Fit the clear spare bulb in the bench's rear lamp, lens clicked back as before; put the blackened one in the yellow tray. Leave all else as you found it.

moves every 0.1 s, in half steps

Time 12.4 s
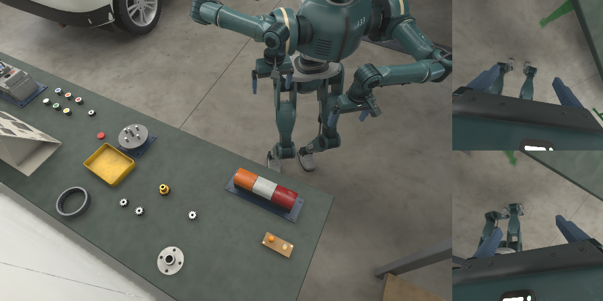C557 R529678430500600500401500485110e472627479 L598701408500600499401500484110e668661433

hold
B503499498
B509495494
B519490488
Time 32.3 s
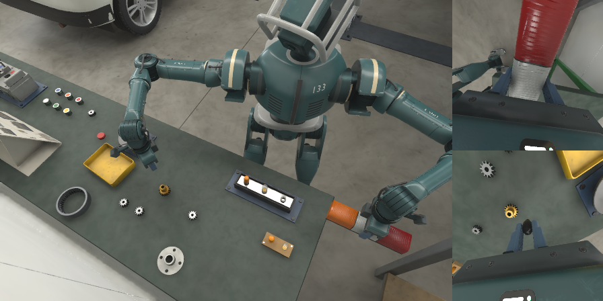C557 R414713375501600500447500585019e418661449 L595714314499600501451500413057e659664355

R399502522499518502500
R398502523499520502500
R399502522499520502500
R399502522502518501500
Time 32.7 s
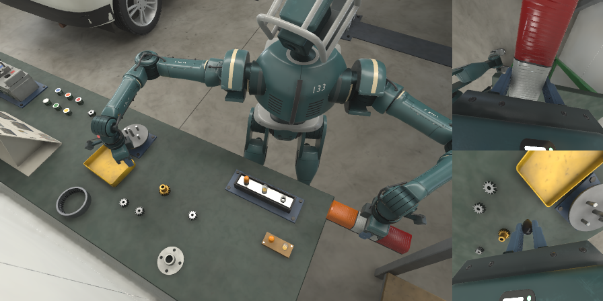C557 R394714380501600500459501591019e418661451 L595714314499600501451500413057e659664355

R399508522502518501500
R404520520499518502500
R422538516499512502500
R443552512
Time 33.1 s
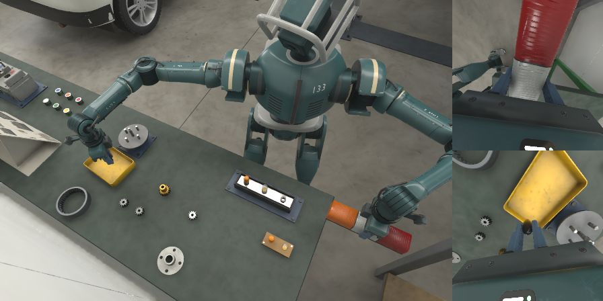C557 R371718386501600500472501596019e417663445 L595714314499600501451500413057e659664355

R468548505
R488536500
R501518498500502500500
R503504499500502500500
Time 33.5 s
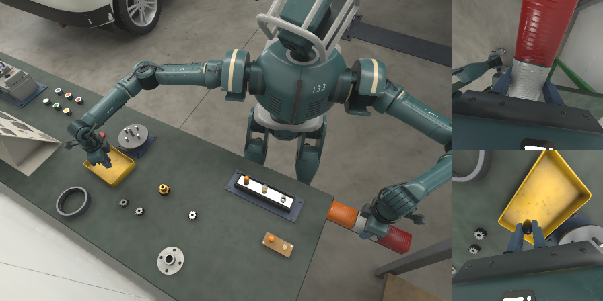C557 R367726387500600500473500596019e417665442 L595714314499600501451501413057e659664355

hold
R500500500
R500504500
R501516498
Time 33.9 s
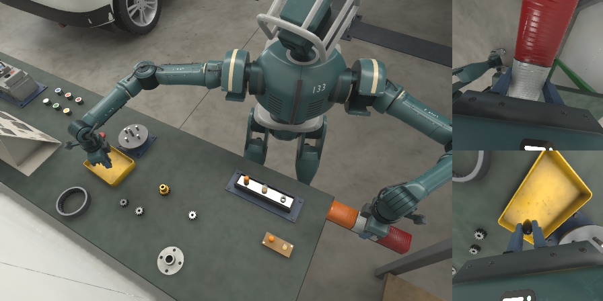C557 R367727387500600500473500596019e417665442 L595714314499600501451500413057e659664355

R501530498
R500540500
R500542500
R500534500
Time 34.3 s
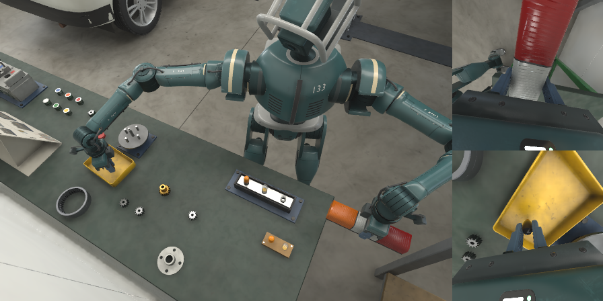C557 R367735387500600500473500596019e417666441 L595714314499600501451500413057e659664355

R500522500
R500510500
R500510500500500500516
hold
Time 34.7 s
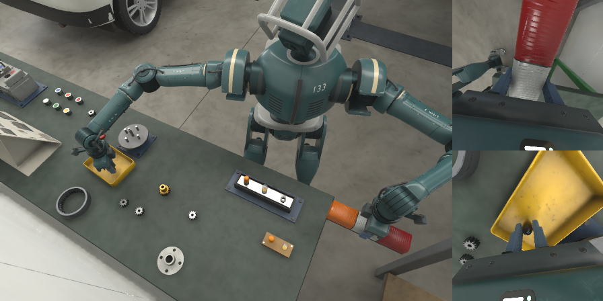C557 R367737387500600500473500596026e417666440 L595714314499600501451500413057e659664355

R501508498
hold
hold
hold
hold
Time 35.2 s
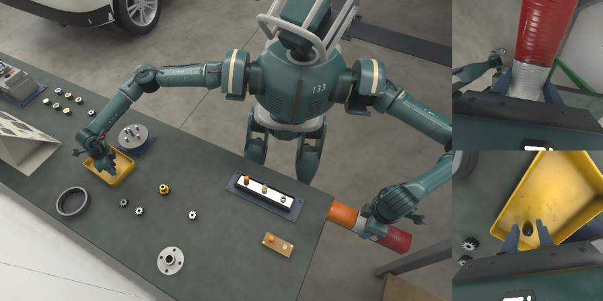C557 R367737387500600500473500596035e417667440 L595714314499600501451501413057e659664355

R500482500
R500462500
R500438500
R505418498500498500500
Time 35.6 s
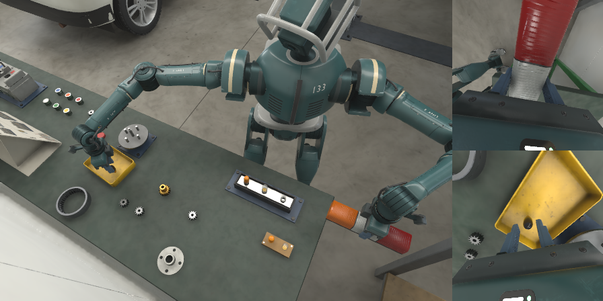C557 R367730387500600500473500596035e417665442 L595714314500600501451501413057e659664355

R527418488500496500500
R553432474500492500500
R575460464500488500500
R589486458500484500500
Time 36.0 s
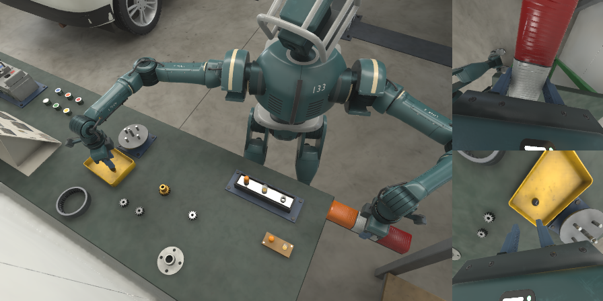C557 R378715381500600499467500594035e417663445 L595714314500600501451501413057e659664355

R595498457501482498500
R596500455501484498500
R596500455501484498500
R596500455501482498500
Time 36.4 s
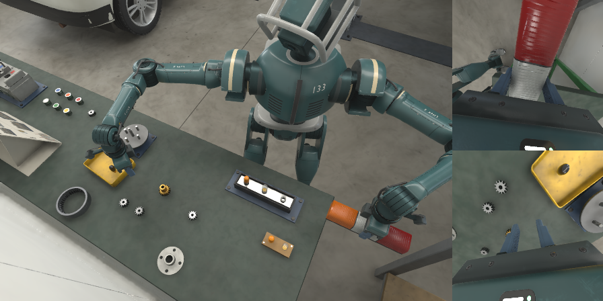C557 R399715371500600500455500589035e417663443 L595714314500600501451501413057e659664355

R596500455498482499500
R594500454498482499500
R593500456500482500500
R593500456501482498500e500512447
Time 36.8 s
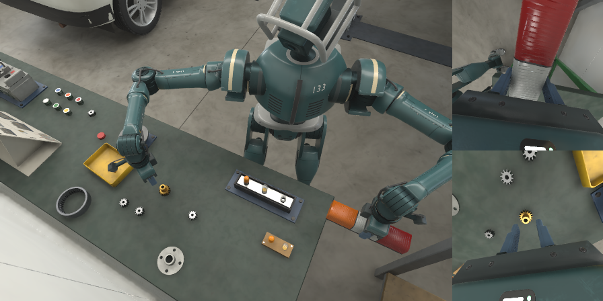C557 R420715360499600500443500582035e417667435 L595714314500600501451501413057e659664355

R596500455501482498500
R594498454498484499500
R593500456498484499500
R593498456500482500500
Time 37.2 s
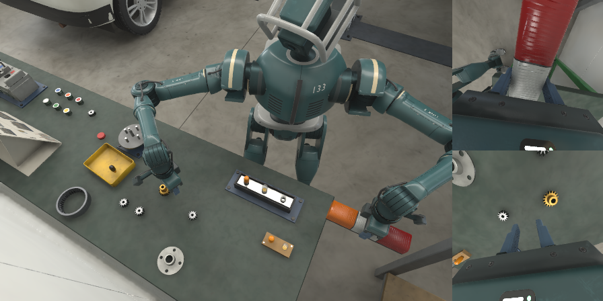C557 R441715350500600500433500574035e418670420 L595714314500600501451500413057e659664355

R594498454500482500500
R593500456500482500500
R591500455500484500500
R594500454499484497500
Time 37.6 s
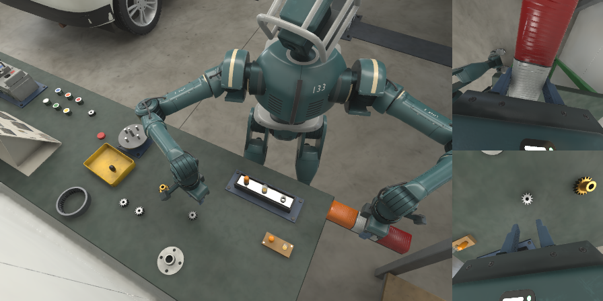C557 R462714339499600500423499564035e425674402 L595714314500600501451501413057e659664355

R594500454498482499500
R593500456500482500500
R593498456500482500500
R594498454498482499500
